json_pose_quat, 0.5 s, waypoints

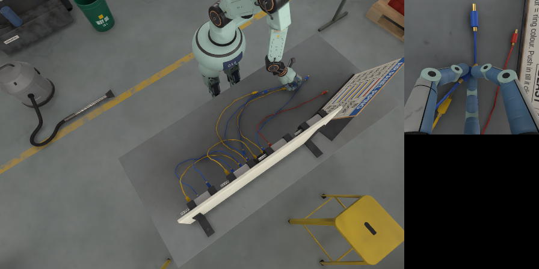R 441 181 879, 41 50 -76, 91 -25 32, 7, tips 0 -14 146, 7 4 143, -11 7 145. Base. Camera 835 -601 2083, -35 14 -93, 55 83 -8
{"arm": {"position": [0.441, 0.181, 0.879], "rotation": [0.065, -0.715, -0.608, -0.338], "gripper": 0.007, "thumb": [0.000, -0.014, 0.146], "index": [0.007, 0.004, 0.143], "middle": [-0.011, 0.007, 0.145]}, "base": [0.000, 0.000, 0.000]}

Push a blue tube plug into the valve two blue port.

{"arm": {"position": [0.435, 0.196, 0.957], "rotation": [0.115, -0.635, -0.669, -0.370], "thumb": [0.000, -0.012, 0.145], "index": [0.009, 0.006, 0.144], "middle": [-0.011, 0.004, 0.144]}}
